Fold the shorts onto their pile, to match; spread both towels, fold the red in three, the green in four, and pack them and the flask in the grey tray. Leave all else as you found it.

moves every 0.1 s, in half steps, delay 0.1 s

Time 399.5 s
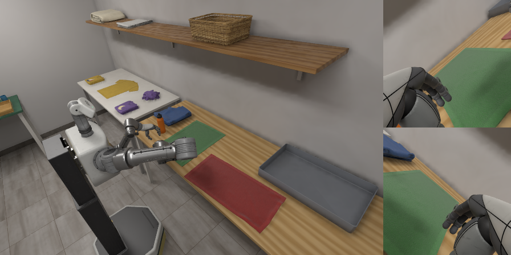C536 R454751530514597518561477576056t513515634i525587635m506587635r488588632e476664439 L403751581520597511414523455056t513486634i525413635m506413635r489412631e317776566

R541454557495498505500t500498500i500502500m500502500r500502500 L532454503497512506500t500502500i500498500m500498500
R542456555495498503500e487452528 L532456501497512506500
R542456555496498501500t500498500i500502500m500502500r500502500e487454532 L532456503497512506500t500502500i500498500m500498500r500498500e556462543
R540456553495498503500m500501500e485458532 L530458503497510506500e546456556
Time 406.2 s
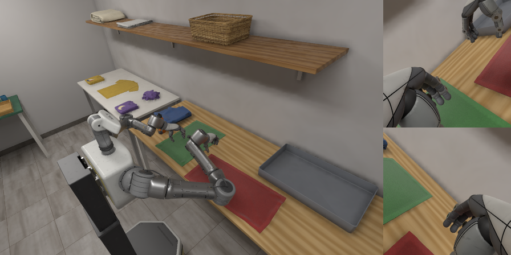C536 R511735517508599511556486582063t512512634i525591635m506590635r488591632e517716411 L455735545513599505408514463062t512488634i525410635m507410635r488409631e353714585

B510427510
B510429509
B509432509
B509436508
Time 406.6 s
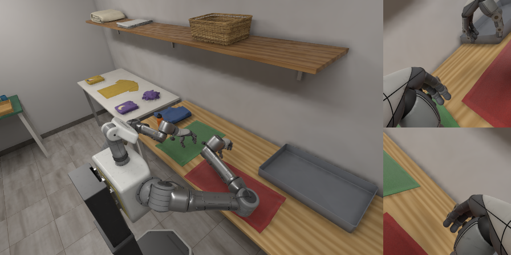C536 R532735501507599512553486583063t512512634i525591635m506590635r488591632e540716396 L475735527513599505409514461062t512488634i525410635m507410635r488409631e372714565

B508442508
B507448507
B506455506
B505462505
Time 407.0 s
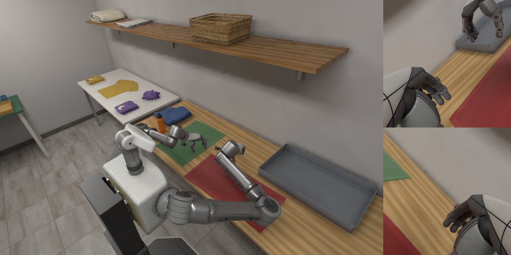C536 R549735489507599512552486585063t512512634i525591635m506590635r488591632e560716384 L491735514513599506410514459062t512488634i525410635m507410635r488409631e388714548

B504469504
B503478503
B502487502
hold
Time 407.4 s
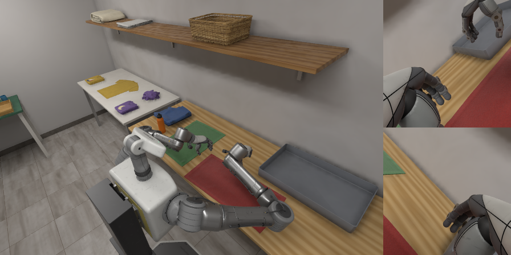C536 R557735484507599512551486585063t512512634i525591635m506590635r488591632e571716377 L500735508512599506410514458062t512488634i525410635m507410635r488409631e396714540

hold
hold
hold
hold
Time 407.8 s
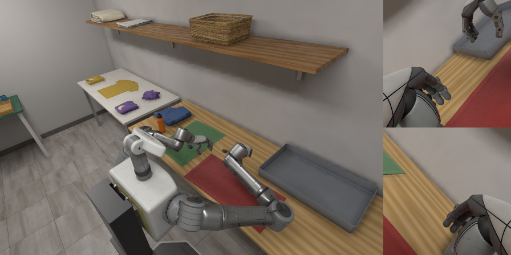C536 R557735484507599512550486585063t512512634i525591635m506590635r488591632e572716377 L499735508513599506411514458062t512488634i525410635m507410635r488409631e397714539

hold
hold
hold
R491498507500494500500 L492498497500506500500
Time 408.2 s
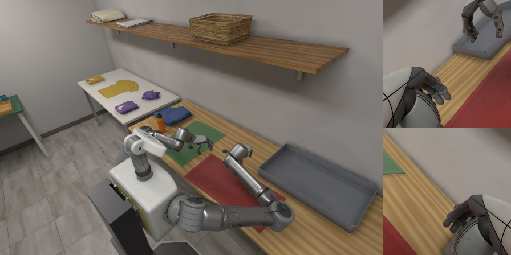C536 R557735484507599512551486585063t512512634i525591635m506590635r488591632e572716377 L499735508513599506411514458062t512488634i525410635m507410635r488409631e397714539

R483498516500488500500t500499500m500501500 L485498495500514500500t500501500m500499500
R475500526498480500500 L477500494500524500500
R466502535498474500500r500501500 L471502493500530502500i500499500r500499500
R463504539498470500500 L469504493500532502500
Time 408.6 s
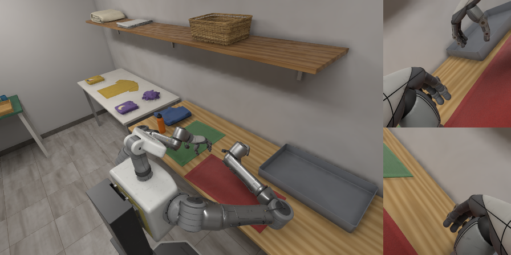C536 R554735488506599511541487590064t512511634i525591635m507591635r488591632e571716379 L496735507513599504406514469063t512489634i525410635m507409635r488409631e392712539

R463506539500470502500t500499500i500501500 L469506493500534502500t500501500m500499500
R463506539500472502500 L471506491500534502500
R463506539500472500500m500501500 L473508492500534502500i500499500r500499500e458486495
R463508539498470500500 L475510492500532502500e462486496
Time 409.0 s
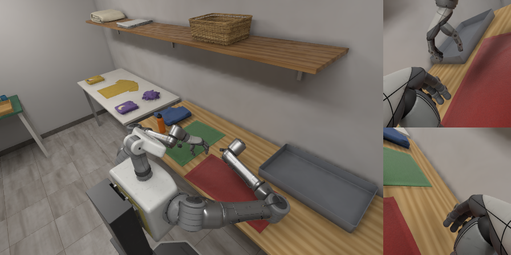C536 R546737496503599511522489597065t512510634i525592635m507591635r488592632e570715386 L490737506512599502401512492065t512490634i525409635m507408635r488408631e381707540

R461512540498470502500r500501500 L475512494500532502500
R461512540500472502500 L475512494500534502500
R461514540500472502500t500499500 L475512494500534502500t500501500m500499500
R461514540500470500500 L477514492500532502500
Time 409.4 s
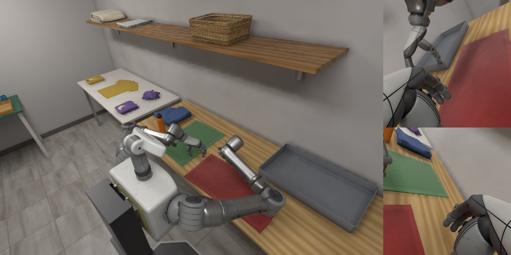C536 R538740505500600510501490600065t512510634i525592635m507592635r488593632e568714393 L485740505511599499402511516065t512490634i525408635m507408635r488407631e373703539

R461514540500470500500i500501500m500501500 L479516493500532502500i500499500r500499500
R461516540500470500500 L481516495500532502500
R461514540498470500500 L481516495500530502500
R459518538498470500500 L483518493500526502500
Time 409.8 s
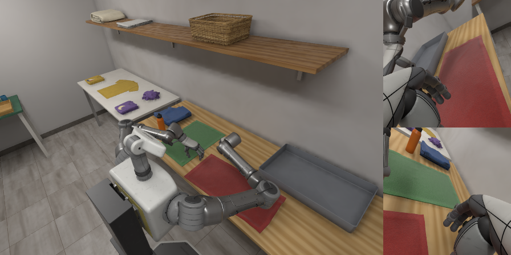C536 R530743514499600508480491598067t512509634i525592635m507593635r488593632e565713402 L481743504509600497408509538067t512491634i525407635m507407635r488407631e369697538

R457520540496468499500t500499500r500501500 L483522493500524502500t500501500
R457526540496468497500 L483526493500522502500
R455530539496468497500 L483530495500520502500
R453534539496468497500 L485534495500520502500
